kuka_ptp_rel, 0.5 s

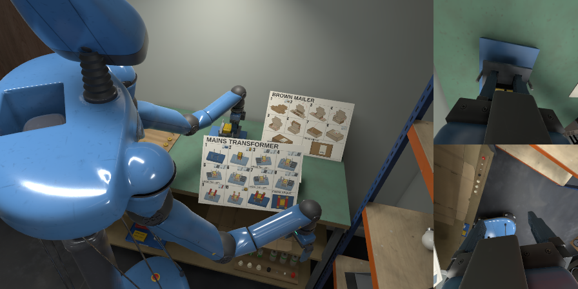R joints 3 27 81 0 -108 -3, 590 -241 891, 0 0 -100, 0 -100 0, 94. L joints 22 46 57 0 -103 -58, 642 438 942, 0 0 -100, -59 -81 0, 38. Torso joints 693. Base. Camera 34 -693 1936, 31 69 -65, 92 -38 4

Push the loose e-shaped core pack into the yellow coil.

L: PTP_REL {A1 -0.34, A2 0.82, A3 1.49, A4 -0.01, A5 -2.31, A6 0.34}
